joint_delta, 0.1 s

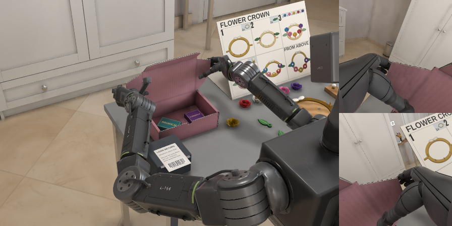R joints 44 13 -24 77 5 -47 92, 747 -128 149, 62 62 -48, 72 -70 4, 81, tips 12 -11 103, 18 89 104, 3 89 105, -11 90 102, -23 88 86. L joints 55 28 -50 74 16 -40 113, 754 155 144, 61 -64 -47, -73 -69 0, 81, tips 13 11 103, 18 -87 105, 3 -89 106, -11 -90 102, -24 -88 86. Torso joints 598. Base. Camera -352 608 1007, 68 -37 -63, -47 -88 1

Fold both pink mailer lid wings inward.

R502493499484499504519500t500501500i500499500m500500500r500499500l500500500 L500500500501500500500500t500499500i500498499m500501500r500499500l501501500 B500500500
